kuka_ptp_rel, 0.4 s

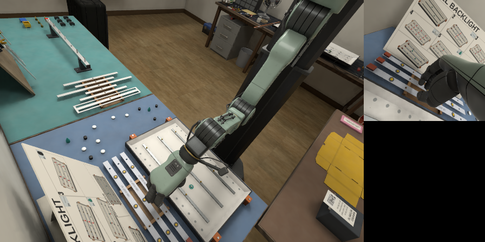R joints -1 23 92 -7 -76 10, 738 8 866, 5 -1 -100, 98 -17 5, 14, tips 20 39 149, 31 73 150, 8 73 149, -13 48 80. Torso joints 622. Base. Camera 975 104 1469, -63 -32 -70, -63 74 23

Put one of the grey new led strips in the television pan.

PTP_REL {A1 0.20, A2 -0.69, A3 -3.65, A4 -0.03, A5 4.33, A6 0.37}
GRIP(14.2)
